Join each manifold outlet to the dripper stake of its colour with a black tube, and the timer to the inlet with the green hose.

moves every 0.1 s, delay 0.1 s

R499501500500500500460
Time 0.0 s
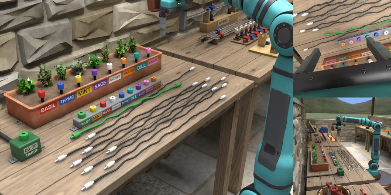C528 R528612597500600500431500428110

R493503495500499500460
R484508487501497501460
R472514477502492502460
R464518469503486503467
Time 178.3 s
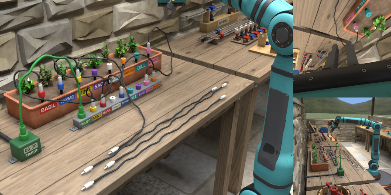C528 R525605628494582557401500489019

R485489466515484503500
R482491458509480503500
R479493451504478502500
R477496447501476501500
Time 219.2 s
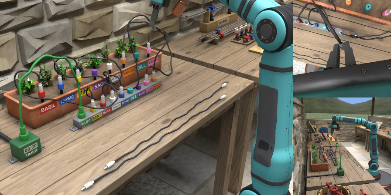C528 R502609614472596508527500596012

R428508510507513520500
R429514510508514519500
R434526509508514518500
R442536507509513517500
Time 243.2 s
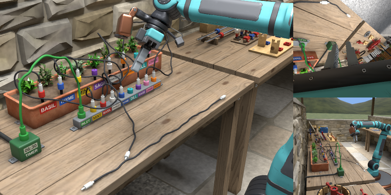C528 R491616503456577455528464411019

R494531487501477507500
R494532489501477507500
R495532491501477508500
R495532491501477508500
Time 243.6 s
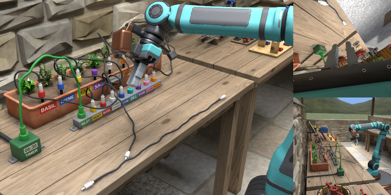C528 R489627499463575445554469422019

R496533492500478509500
R496533492499478509500
R496533493499478510500
R496534493499478510500
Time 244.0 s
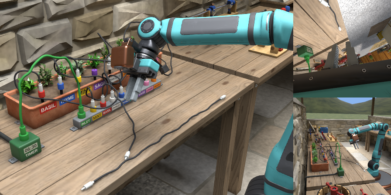C528 R488638496471571436575476439019

R496534494499478510500
R496534494498479510500
R496535494498479511500
R496537494498480512500
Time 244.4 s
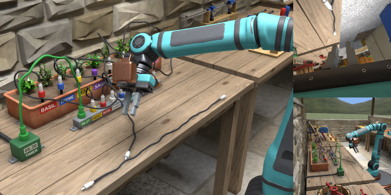C528 R487650493479567429591486460019

R497542494499482513500
R497548495500486511500
R498548496500490508500
R499542498
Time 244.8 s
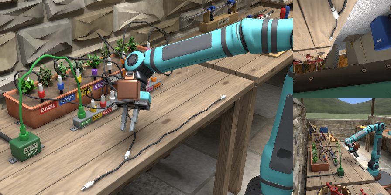C528 R486665491484564425597498478019

R499529500500498502500
R500516501
hold
hold
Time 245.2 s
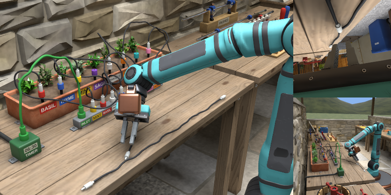C528 R486672491484564425598500480019

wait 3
R500500501
hold
hold
R499508502501500500503
R499516502502500500500
R499522502503500499500
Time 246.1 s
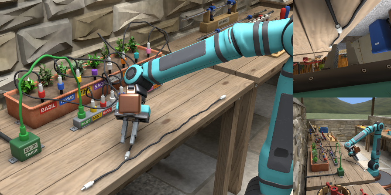C528 R486673491484564425598500479022

R499522502
R499520502
R499517501501500500500
R500513501
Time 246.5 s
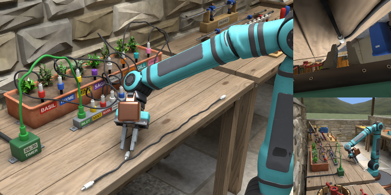C528 R486680492485566427598500480022

R500509501
R500505501
hold
hold
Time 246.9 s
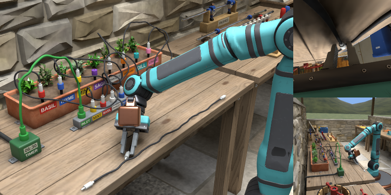C528 R486683492484567427598500480022

R499500501500500500494
hold
hold
hold
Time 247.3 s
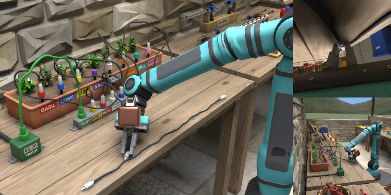C528 R485683492484567427598500480016

R500501501500501500484
hold
hold
hold
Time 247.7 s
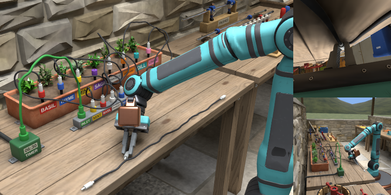C528 R486683492484567427598501479012

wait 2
R500489500
R500476500501499500500
R500458500503499499500
R500448501506498498500
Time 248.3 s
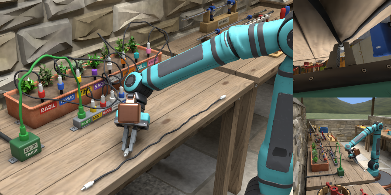C528 R486676491484568428598500479012

R499439501510498498500
R499435501514497497500
R499433500516496497500
R499433501517496497500
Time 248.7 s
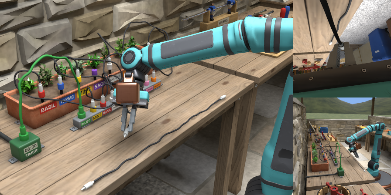C528 R486655491489578438598500482012

R499433501517496497500
R499433503517497498500
R497433508517497498500
R495435515518496498500
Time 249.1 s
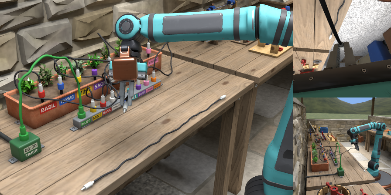C528 R485632492493589455599501487012

R490440528518496498500
R486448541519496498500
R482461554519496498500
R479475563519496498500
